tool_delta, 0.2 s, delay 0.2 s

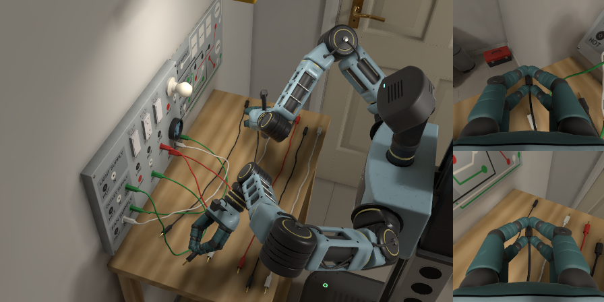R 94 1057 1200, -21 52 83, 98 5 21, 0, tips 19 -5 132, 19 7 132, -19 10 132, -19 -8 132. L -67 1062 707, -64 52 -57, -68 -4 73, 0, tips 19 5 132, 19 -6 133, -19 -6 132, -19 11 133. Base. Camera 1169, 0 71 70, 100 0 0

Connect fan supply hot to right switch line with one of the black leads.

R498445451534487483500t500504498i500493497m500490496r500509496 L511517511464488516500t500492497i500513494m500510496r500489496
